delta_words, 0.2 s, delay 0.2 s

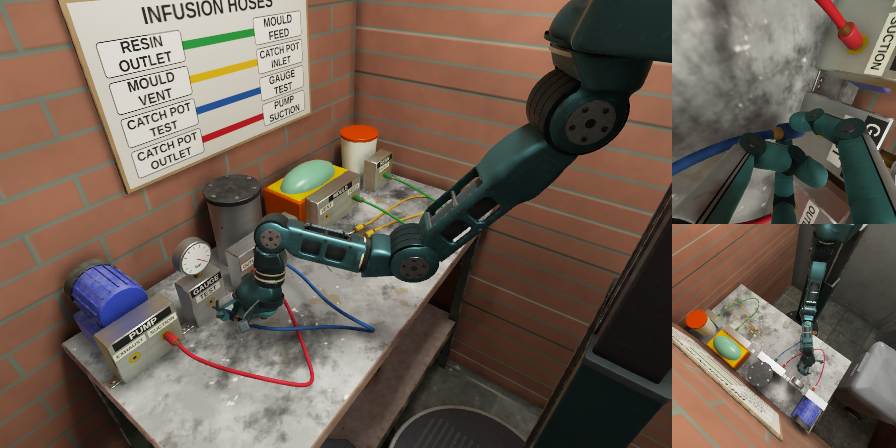R -225 656 585, -63 77 13, -54 -55 64, 25, tips 0 29 107, 13 8 150, -15 9 151. Base. Camera 705, 0 57 82, 100 0 0

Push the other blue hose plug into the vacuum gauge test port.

R left 8 up 2 away 4 tipnear 1 cw 8 tipright 2 close 15t500500500i488494494m513493493 B500500500
